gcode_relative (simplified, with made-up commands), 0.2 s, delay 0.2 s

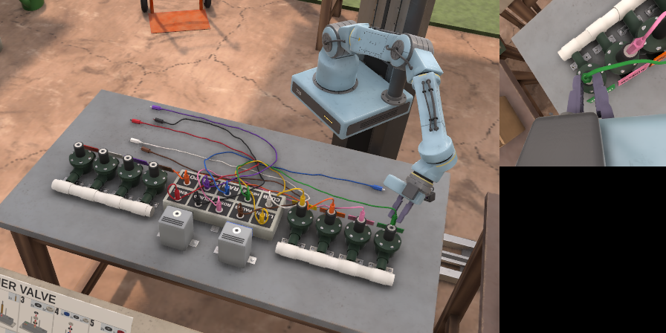R 389 680 145, 65 19 -74, 27 -96 0, 13. Base. Camera 1264 1303 1268, -39 -60 -69, -85 52 3

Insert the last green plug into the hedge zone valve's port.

G91 G1 X0.3 Y0.2 Z-4.9 A0.0 B0.0 C0.0 S0.3
